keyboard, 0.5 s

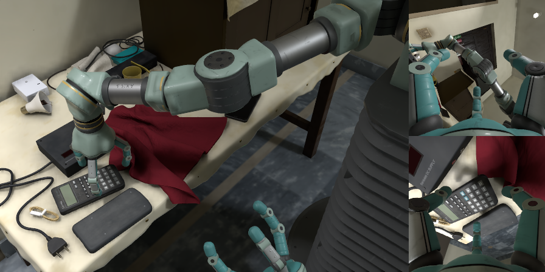R -237 721 619, -1 100 0, 88 1 -48, 101, tips 0 -59 147, 50 29 147, -51 29 147. L 64 560 355, -59 -61 53, 24 -76 -60, 107, tips 0 62 147, 54 -31 147, -53 -31 147. Camera 1431, 0 70 72, 100 -1 0

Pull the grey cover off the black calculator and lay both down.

R> r69 z41 thumb 0 -22 0 index 19 11 0 middle -19 11 0 L> x1
